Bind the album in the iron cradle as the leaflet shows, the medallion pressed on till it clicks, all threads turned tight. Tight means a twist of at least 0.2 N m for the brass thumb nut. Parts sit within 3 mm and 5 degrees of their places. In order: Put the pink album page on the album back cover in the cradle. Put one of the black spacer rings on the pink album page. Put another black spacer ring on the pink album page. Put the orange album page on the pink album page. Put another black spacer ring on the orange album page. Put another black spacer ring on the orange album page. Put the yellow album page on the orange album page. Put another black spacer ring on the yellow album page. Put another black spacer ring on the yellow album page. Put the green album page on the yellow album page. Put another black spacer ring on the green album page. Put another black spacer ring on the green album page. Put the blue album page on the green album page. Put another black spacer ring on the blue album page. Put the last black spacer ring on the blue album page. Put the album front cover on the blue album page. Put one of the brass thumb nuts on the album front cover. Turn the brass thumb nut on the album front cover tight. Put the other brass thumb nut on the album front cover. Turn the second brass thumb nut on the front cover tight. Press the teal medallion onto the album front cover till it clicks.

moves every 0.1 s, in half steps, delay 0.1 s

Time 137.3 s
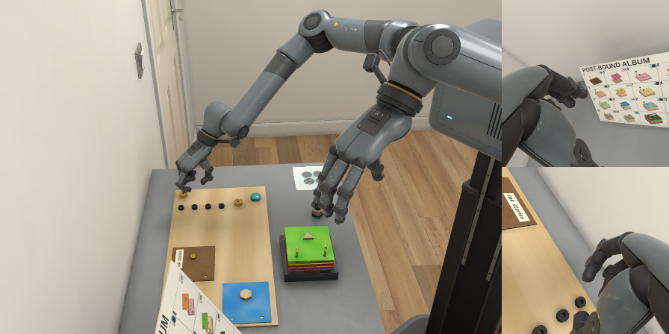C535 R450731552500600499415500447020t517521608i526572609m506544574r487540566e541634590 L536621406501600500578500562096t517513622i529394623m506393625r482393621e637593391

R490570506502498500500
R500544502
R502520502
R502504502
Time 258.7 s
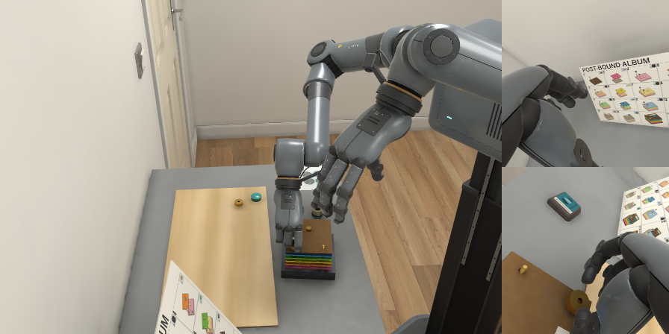C535 R519723487499600501505501400016t517524607i526569609m506544575r487541567e544646589 L536621406501600500578500562096t517513622i529394623m506393625r482393621e637593391

R502506494498406498500
R504510494498392498500
R506512494498392498500
R506512494500402498500
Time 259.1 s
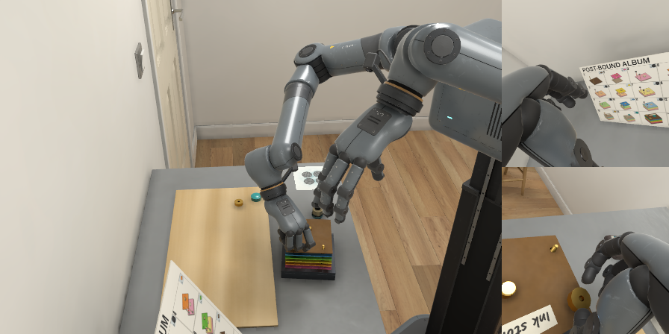C535 R519725486500600500571500430016t517524608i526569609m506544575r487541567e536650574 L536621406501600500578500562096t517513622i529394623m506393625r482393621e637593391

R506508498500432500500
R504502500500468500500
hold
hold
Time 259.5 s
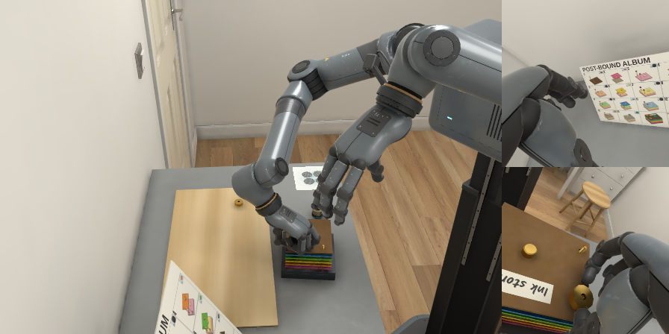C535 R520727486500600499593500463016t517524608i526569609m506544575r487541567e534653566 L536621406501600500578499562096t517513622i529394623m506393625r482393621e637593391

hold
hold
R500502498502482500500t500504500i500496500
R502504500502464500500t500505500i499495500
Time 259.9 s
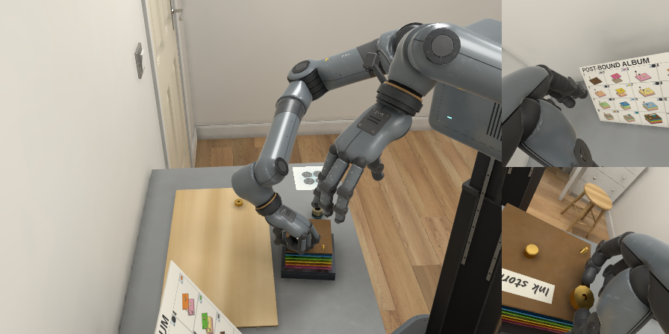C535 R520727486500600500594500465016t517524608i526569609m506544575r487541567e534653565 L536621406501600500578499562096t517513622i529394623m506393625r482393621e637593391

R502504500500466500500i499495500
Rt500498500i499495500
R498500500500530500500i499495500
R498500502502576500500t500500499i500498499
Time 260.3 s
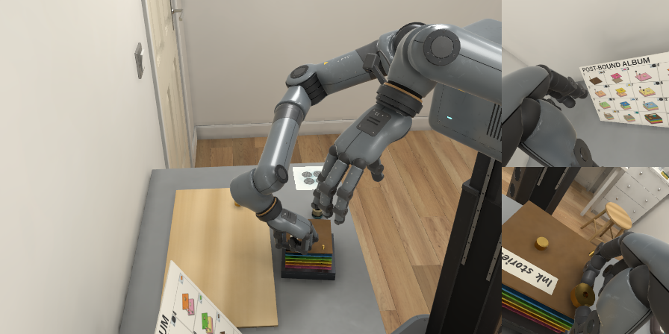C535 R521727486500600500598500480011t517526608i525563609m506544575r487541567e533654563 L536621406501600500578499562096t517513622i529394623m506393625r482393621e637593391

R494500504502604502500t501505498i500496497m500500498r500500498
R492500504500614502500t501510497i499493496m500500497r500500497
R494500504500610500500i500492496e534468583
R496500506500604500500t501509497i499491496m500500497r500500497e536472571
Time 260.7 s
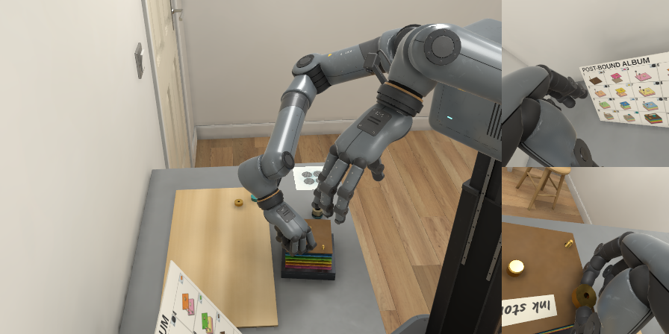C535 R519728486500600501557501418009t516527607i525562609m506544573r487541565e540650581 L536621406501600500578499562096t517513622i529394623m506393625r482393621e637593391

R498498504500598502500t502508497m500500497r500500497e552506563
R500496504498592502500m500500497e566536552
R502498504498590500500m500500497r500500497
R502498502498594500500t503508497m500500497e599590517
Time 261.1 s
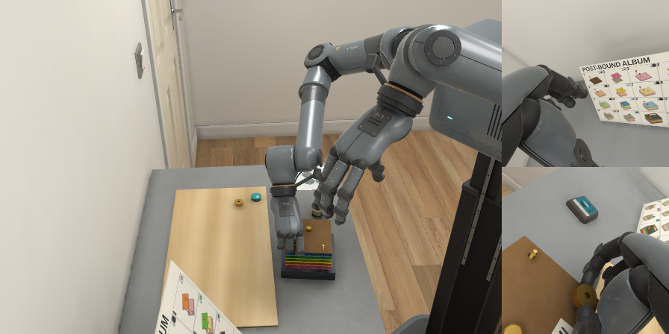C535 R519728488500600502489502401009t516528607i525562609m506544569r487541562e553656591 L536621406501600500578499562096t517513622i529394623m506393625r482393621e637593391

R500496502498600502500
R500496504500608504500m500500497r500501497
R502496504502618504500
R502496504502620502500e589594409
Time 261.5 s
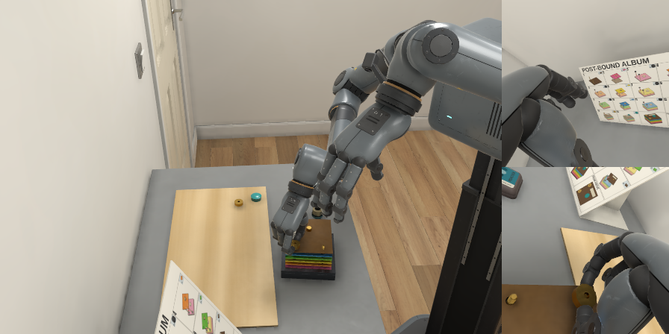C535 R519728489501600500423501436009t516528608i525562609m506544566r487541558e577679584 L536621406501600500578499562096t517513622i529394623m506393625r482393621e637593391

R502496502502622502500i499490496m500501498r500501499
R504496500502616502500
R504496498502606502500e531540383
R504496498502576502500
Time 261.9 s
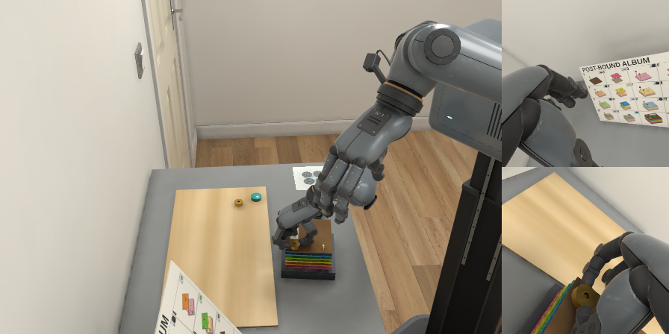C535 R520728489501600500402501518009t516528608i525562609m506545564r487542557e589692561 L536621406501600500578499562096t517513622i529394623m506393625r482393621e637593391

R502494498502534502500
hold
R500496500500502500500
hold
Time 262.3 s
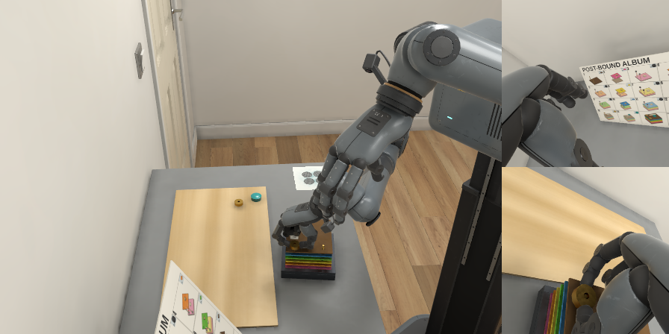C535 R521728489500600501409500541009t516528608i525562609m506545564r486542557e590693556 L536621406501600500578499562096t517513622i529394623m506393625r482393621e637593391

R500500500500500500500
hold
hold
hold
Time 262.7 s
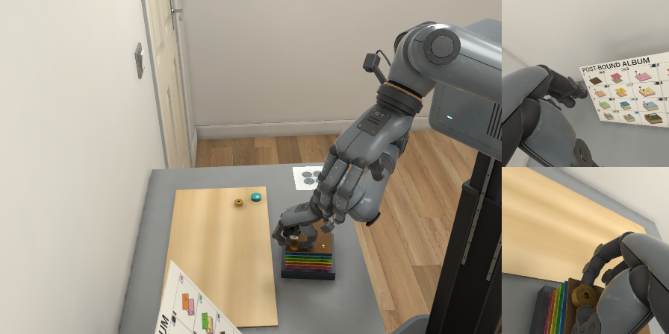C535 R521728489500600501409500541009t516528608i525562609m506545564r486542557e590693556 L536621406501600500578499562096t517513622i529394623m506393625r482393621e637593391

R500496500500498500500t502505498i499494497
R500494500500492500500t501501499i500498499
R498494500500462500500t500499500i500501500
R496494500498426500500t500498500i500501500
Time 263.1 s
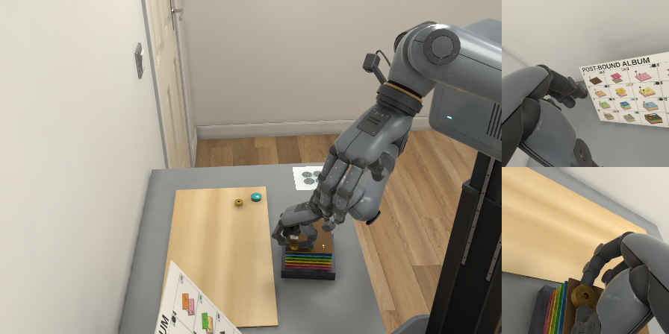C535 R521728489500600501404500530011t516527608i525563610m506545564r486542557e589693560 L536621406501600500578499562096t517513622i529394623m506393625r482393621e637593391

R496494500498404500500i500502500e467462607
R496494500498392500500t499497500i500502500
R496498498498388500500t500495500i501506499m500499503r500499502
R496500496498386500500t500496499m500499507r500499505e419414592
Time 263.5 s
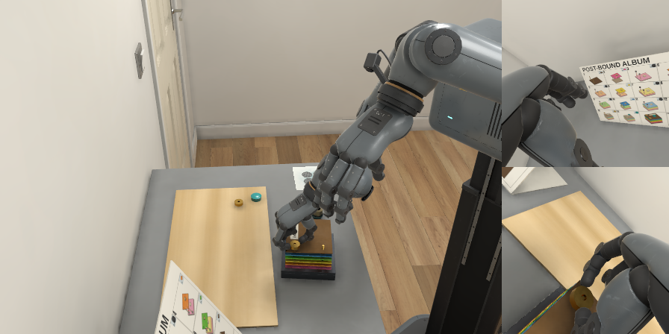C535 R519727489500600501411500454015t516523608i526566610m506545564r487542557e580682582 L536621406501600500578500562096t517513622i529394623m506393625r482393621e637593391

R500500494498388498500t501500499i500503499m500498507r500498506
R500500496500390498500m500500507r500499506
R500500496498398498500m500500505r500499505
R498500498498406498500
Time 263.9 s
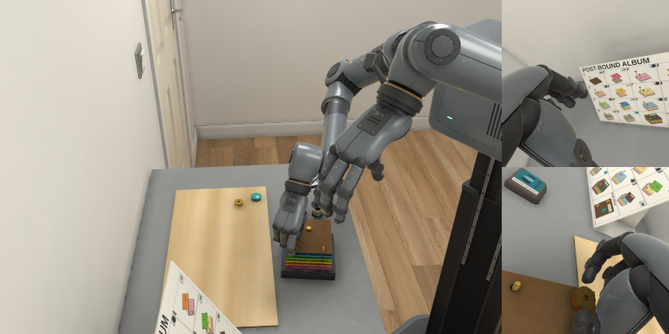C535 R519727488499600502464501407017t517523608i526569609m506543572r487540564e562665592 L536621406501600500578500562096t517513622i529394623m506393625r482393621e637593391

R498500500498412498500r500500502e419424472
R498500498500412498500m500500501
R502498496500410498500
R504498494498400498500
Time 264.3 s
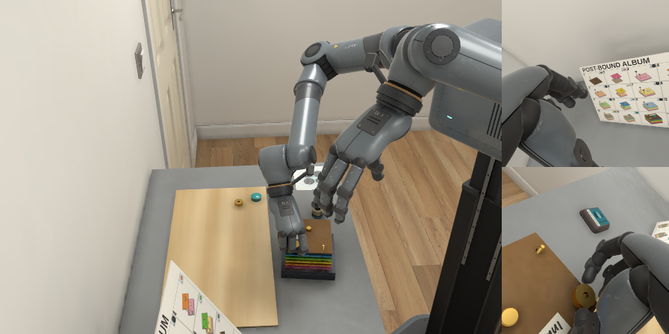C535 R519727487499600501538502407016t517523607i526569609m506543575r487540566e542649584 L536621406501600500578500562096t517513622i529394623m506393625r482393621e637593391

R506498494498392498500
R506498496500400498500
R504500498500416498500
R504500498500448498500
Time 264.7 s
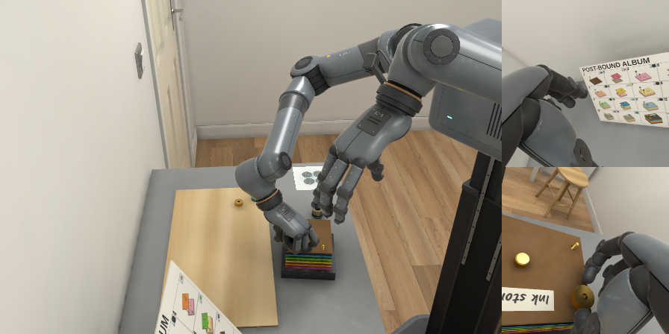C535 R520727486499600500590501456016t517523607i526569609m506543575r487540566e535653568 L536621406501600500578500562096t517513622i529394623m506393625r482393621e637593391

hold
hold
R500500502
hold
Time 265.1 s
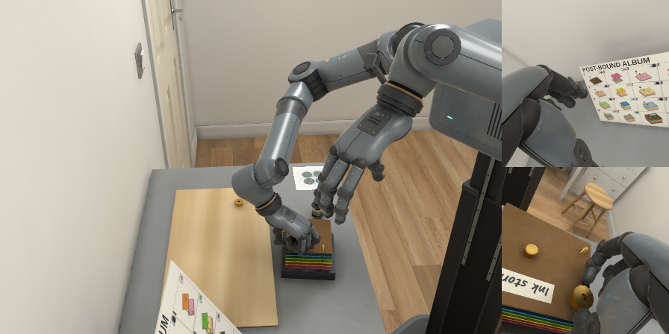C535 R520727486500600500593500463016t517523607i526569609m506543575r487540566e535653566 L536621406501600500578500562096t517513622i529394623m506393625r482393621e637593391

hold
R500504498500482500500t500505500i499495500
R502506500500464500500
R502504500500466500500
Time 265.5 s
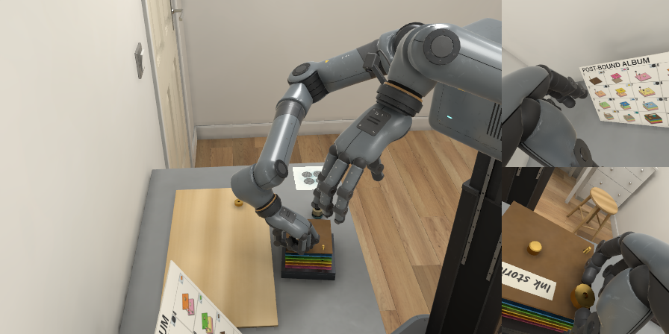C535 R520728486500600500597500476012t517526608i526565609m506543575r487540566e534654563 L536621406501600500578500562096t517513622i529394623m506393625r482393621e637593391

Rt501498500i500495500
R500500500502530500500i500499500
R498500502502576500500t501501499i500497499m500500499
R496500504500604500500t501506498i500495497m500500497r500500497
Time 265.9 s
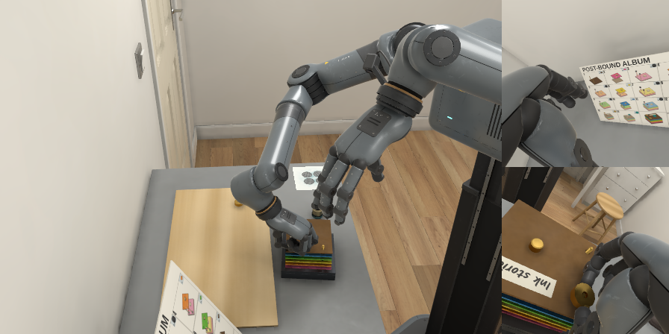C535 R520728486500600501590500457012t518525608i525563609m506544575r487540566e535654567 L536621406501600500578499562096t517513622i529394623m506393625r482393621e637593391

R494498506500612500500t501509497i500492496
R496498506500610500500m500500497e534468585
R496500504500604502500t501509497i499491496m500500497r500500497e536474573
R498498504500598500500m500500497e554508560
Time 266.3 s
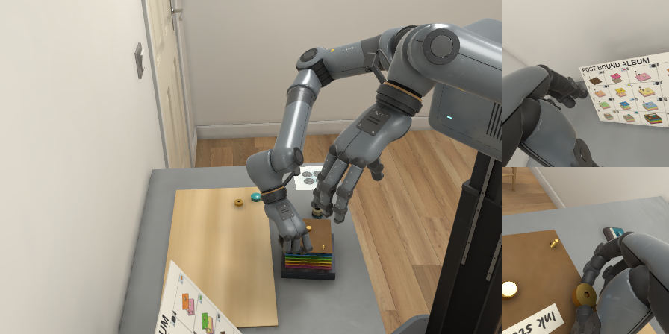C535 R519728487500600502531502405009t517528607i525563608m506544571r487540563e543650584 L536621406501600500578499562096t517513622i529394623m506393625r482393621e637593391

R500496504498594500500m500500497r500500497e569540550
R502498504498594502500m500500497r500500497
R502496502500596502500
R500496502500602502500t503508497m500500497r500501497e618612487
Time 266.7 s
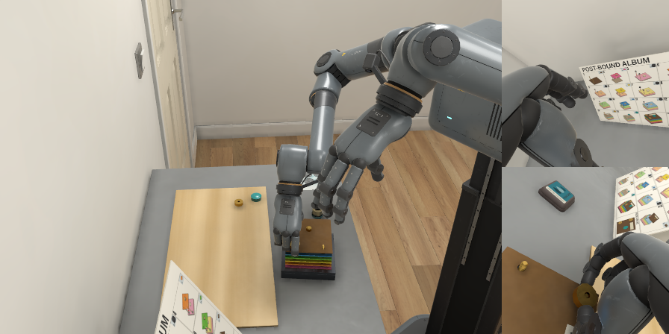C535 R519728488501600501462502407009t516528607i525563608m506544567r487540559e560662592 L535621406501600500578499562096t517513622i529394623m506393625r482393621e637593391

R500496504500610502500
R502496504500618504500
R502496504502620504500t503508497i499491496m500501498r500501499e591590405
R504496502502622502500
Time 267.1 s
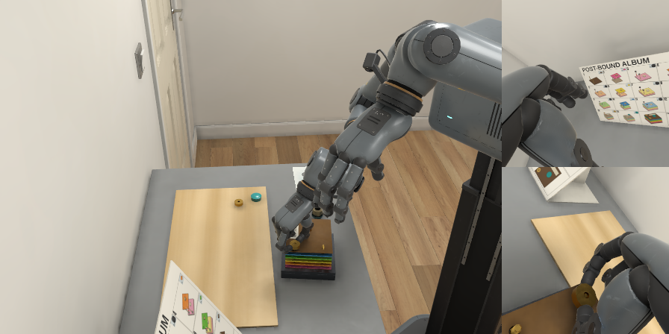C535 R520728489501600500406501467009t516528608i525563609m506544565r487541557e584685578 L536621406501600500578499562096t517513622i529394623m506393625r482393621e637593391

R504496500502616502500
R504496498502606500500e523536385
R504496498502572500500e498516426
hold
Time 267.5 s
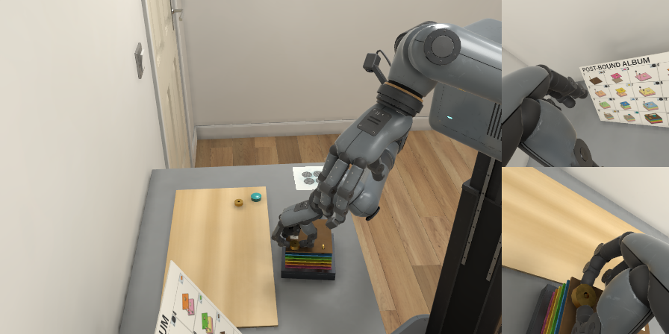C535 R521728489500600500408500539009t516528608i525563609m506545564r487542557e590693557 L536621406501600500578499562096t517513622i529394623m506393625r482393621e637593391

R500496500502506500500
R500496500
hold
Rt502504498i500495498
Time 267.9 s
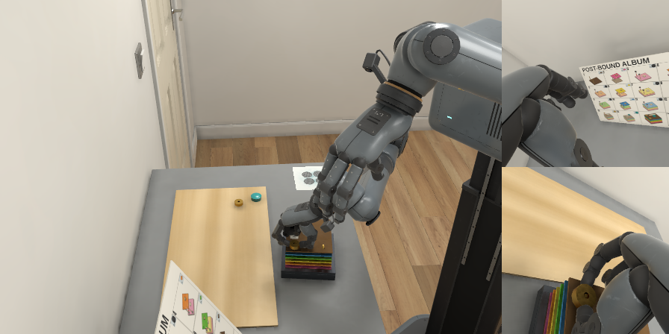C535 R521728490500600500409500541009t516528608i525563609m506545564r487542557e590693556 L536621406501600500578500562096t517513622i529394623m506393625r482393621e637593391

R500498498500498500500t500499500i500499500
R498496500500476500500i500501500
R496494500500440500500t500498500i500502500
R496494502498408500500t500498500e471466603
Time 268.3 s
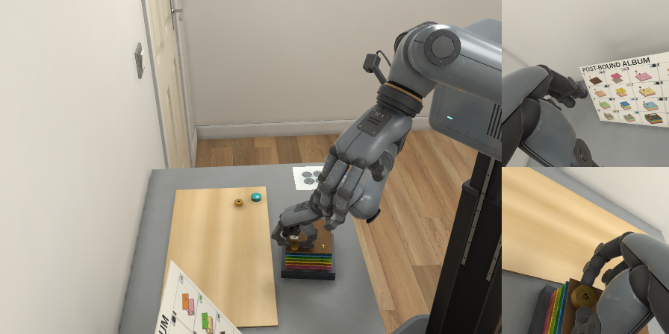C535 R520727489500600501402500521012t516526608i525564609m506545564r487542557e588692562 L536621406501600500578499562096t517513622i529394623m506393625r482393621e637593391

R496496502498390500500t500497499i500503499
R496498500498382500500t500496499i500503499e439428614
R498500496498380500500t500498500i500504500m500500501r500500501
R500502494498386498500t501500500m500499505r500499505
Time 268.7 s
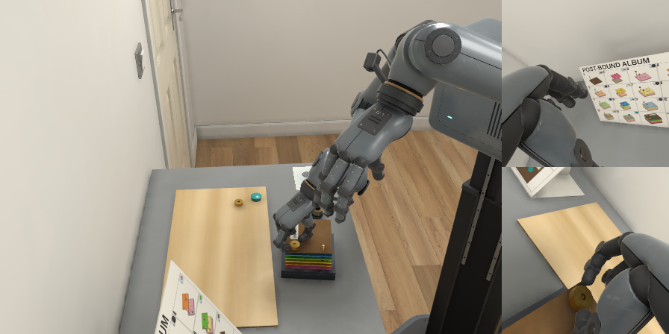C535 R519727489500600501420500439017t516522607i526567608m506545564r487542557e575677586 L536621406501600500578500562096t517513622i529394623m506393625r482393621e637593391

R500502494498392498500m500498507r500498506
R500500496498398498500m500499507r500498507
R498500498498404498500m500500506r500499505
R496500500500410498500m500501504
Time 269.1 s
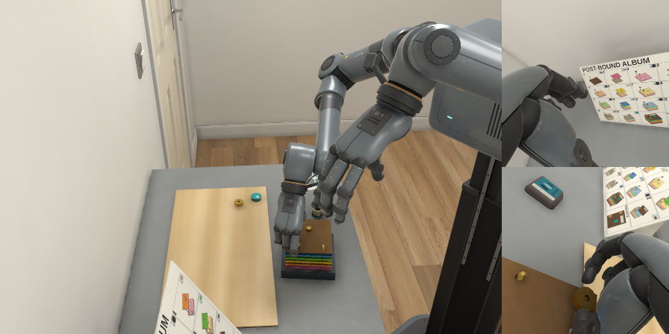C535 R519727487499600501486501401016t517523608i526569609m506543572r487540564e552654591 L536621406501600500578500562096t517513622i529394623m506393625r482393621e637593391

R498500500500412498500r500500502e435454460
R500498496498408498500
R504498494498404498500m500500501
R506498494498394498500
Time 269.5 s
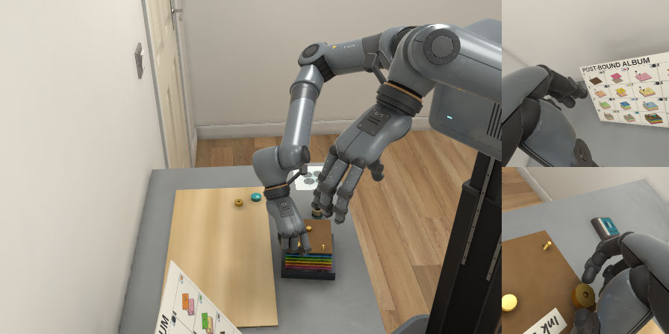C535 R519727487499600501552501414017t517523608i526569609m506544574r487540566e540649581 L536621406501600500578500562096t517513622i529394623m506393625r482393621e637593391

R506498496500386498500
R506500496500392498500
R506502498502408498500
R504500500502444498500
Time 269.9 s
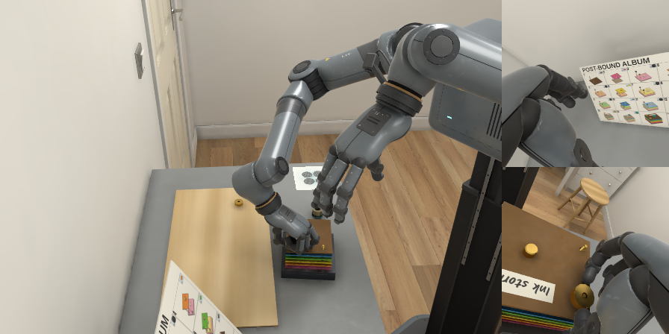C535 R520727486500600500597500475017t517523608i526569609m506544575r487540566e534654564 L535621406501600500578499562096t517513622i529394623m506393625r482393621e637593391

hold
R502500502
hold
hold
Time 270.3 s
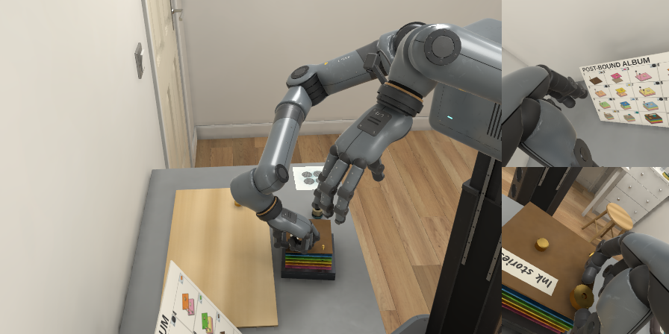C535 R521727486500600500599500483017t517523608i526569609m506544575r487540566e533654561 L536621406501600500578500562096t517513622i529394623m506393625r482393621e637593391

hold
R500502500t501505500i500495500
R500504500
R500504502500502500500i499495500
